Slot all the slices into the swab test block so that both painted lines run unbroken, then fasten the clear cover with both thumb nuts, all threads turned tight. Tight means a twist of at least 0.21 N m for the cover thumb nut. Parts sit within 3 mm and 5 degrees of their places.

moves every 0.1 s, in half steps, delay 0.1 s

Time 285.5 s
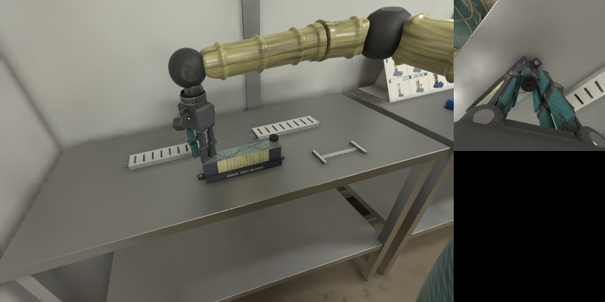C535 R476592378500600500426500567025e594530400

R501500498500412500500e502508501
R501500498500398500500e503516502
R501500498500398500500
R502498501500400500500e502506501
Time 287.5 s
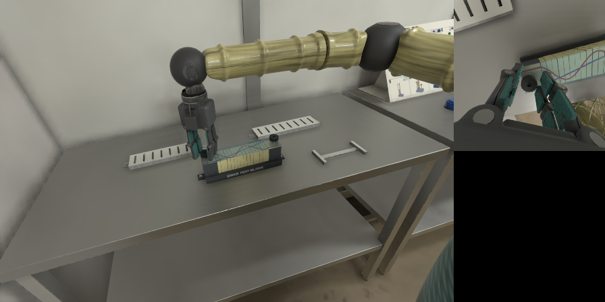C535 R476592380500600500599500490034e595538401

R498500499500402500500e498500499
R497500498500402500500e498502499
R497498498499402502500e496504499
R500500497499402502500e502508501
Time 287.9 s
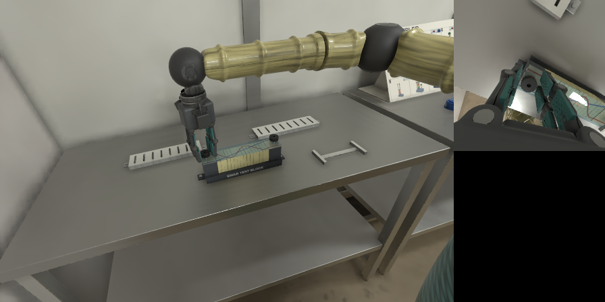C535 R476592379500600500585500553034e594538401

R498500499500402500500e500506500
R498500499500408500500
R500500497500422500500e500502500
R501500498500444500500
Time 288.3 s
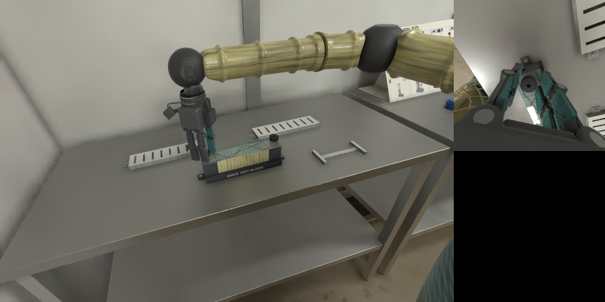C535 R476592379500600500523500597034e594539401

R500500500500474500500
hold
hold
hold
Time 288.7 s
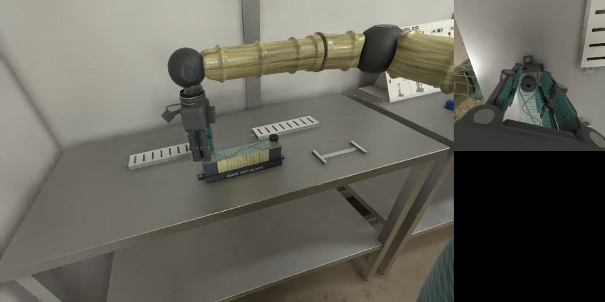C535 R476592379500600500511500599034e594539401

R500500500500518500466
R500500500500540500500e500504500
R500500500500566500500
R502500501500588500500e504498501
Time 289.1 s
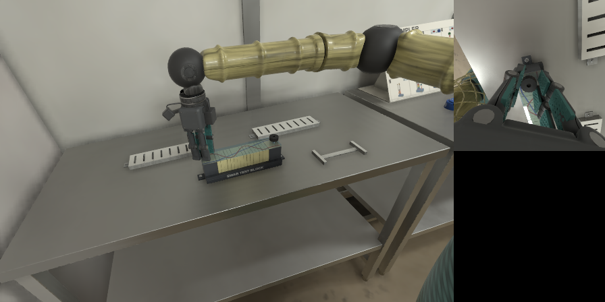C535 R476592379500600500540500592026e594539401

R502500501500598500500e506502502
R502500501500598500500e502504501
R503500500500598500500e502500501
R503500500500600500500e504494501
